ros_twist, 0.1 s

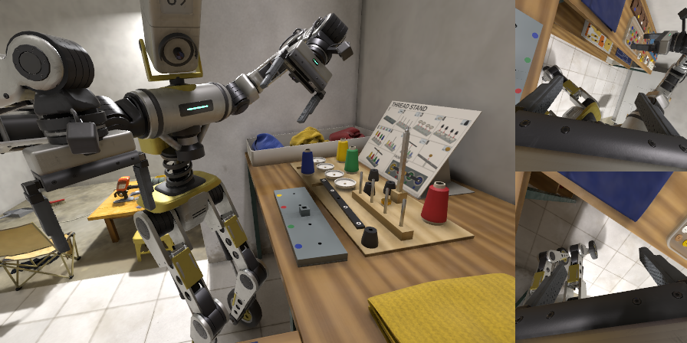R 310 -347 1037, 0 0 -100, 0 -100 0, 110. L 379 37 1157, -22 -71 -67, -42 -56 72, 110. Base. Camera 681 -445 1208, -60 72 -35, 79 61 -9

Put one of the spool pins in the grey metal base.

right_twist: {linear: {x: 0.000, y: 0.000, z: 0.000}, angular: {x: 0.00, y: 0.00, z: 0.00}}
right_gripper: {position: 0.110}
left_twist: {linear: {x: 0.095, y: 0.240, z: -0.093}, angular: {x: 0.76, y: -0.64, z: -0.31}}
left_gripper: {position: 0.110}
cmd_vel: {linear: {x: 0.000, y: 0.000}, angular: {z: 0.00}}
